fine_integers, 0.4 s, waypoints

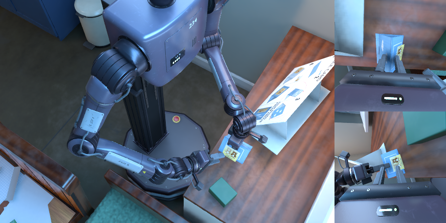R 360 -51 91, 37 80 -46, -18 -43 -89, 30. L 373 57 62, 0 0 -100, 11 -99 0, 25. Base. Camera 567 -520 1425, -33 33 -88, 75 66 -4
35979,-5068,9091,-20212,4275,-2787,3000,37306,5669,6226,31354,1790,19,2465,0,0,0

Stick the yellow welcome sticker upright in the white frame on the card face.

34982,-3584,6877,-21148,-3281,-6492,7402,37300,5720,6046,31331,-2435,3,2400,47,11,-1
